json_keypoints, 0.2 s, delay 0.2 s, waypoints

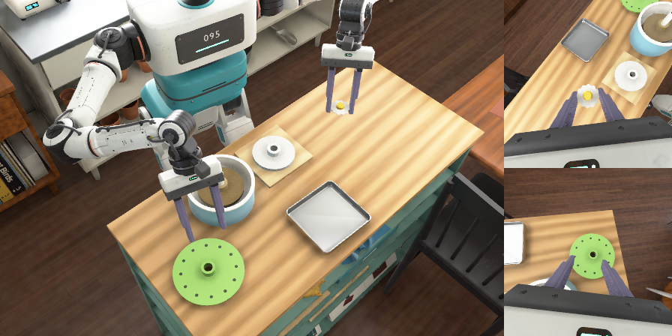R 584 -251 134, 42 -4 -91, -9 -100 0, 67. L 445 229 156, 34 -25 -91, -59 -81 0, 50. Base. Camera 1092 -429 1078, -51 30 -80, 50 86 0
{"right": {"points": [533.8, -246.1, 243.0, 588.3, -207.8, 134.2, 580.6, -294.0, 134.4]}, "left": {"points": [404.1, 258.6, 264.7, 424.7, 200.6, 155.9, 466.1, 257.2, 156.2]}, "base": [0.0, 0.0, 0.000]}

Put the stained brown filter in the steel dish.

{"right": {"points": [457.5, -212.0, 263.6, 500.9, -161.1, 154.4, 512.6, -249.8, 154.3]}, "left": {"points": [403.5, 258.7, 264.6, 427.0, 204.8, 155.7, 462.5, 253.3, 156.0]}, "base": [-0.5, 0.0, 0.000]}
